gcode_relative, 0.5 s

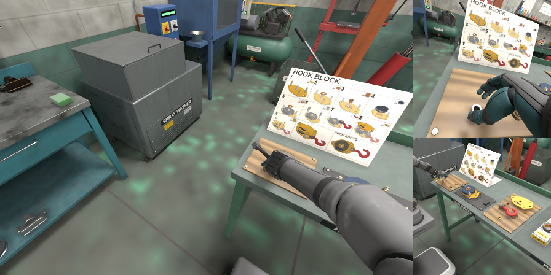R 477 224 53, 22 41 -89, 89 -47 0, 35, tips 12 16 105, 20 64 105, 5 64 105. Base. Camera 9 203 571, 61 38 -69, 53 -85 0

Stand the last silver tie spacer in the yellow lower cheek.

G91 G1 X-2.7 Y-3.0 Z-9.8 A0.0 B0.0 C0.0 S35.7
